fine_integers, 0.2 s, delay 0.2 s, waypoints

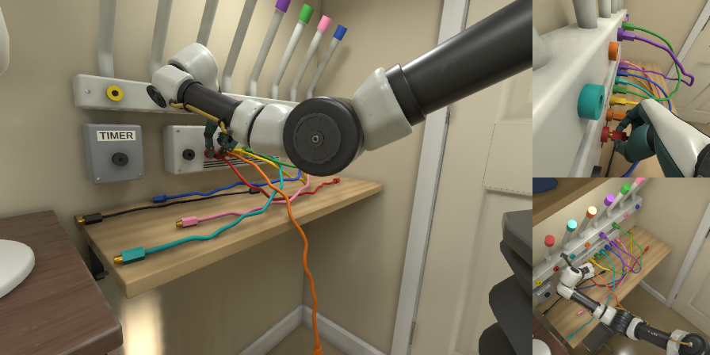R 643 -436 906, 46 -18 -87, -53 -84 -10, 3, tips 11 34 124, 17 59 126, 7 45 63, -11 43 56, -22 42 51. Base. Camera 258 113 979, 40 -90 -20, -91 -41 3
64305,-43574,90617,28700,-8726,7846,304,1103,3402,12360,1683,5914,12580,677,4498,6279,-1054,4267,5620,-2170,4186,5124,0,0,0

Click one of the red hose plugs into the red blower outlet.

65065,-43656,91026,29251,-8808,7190,0,2254,7526,10050,2686,1449,9461,667,4503,6300,-1046,4360,5574,-2102,4189,5042,41,-24,-2
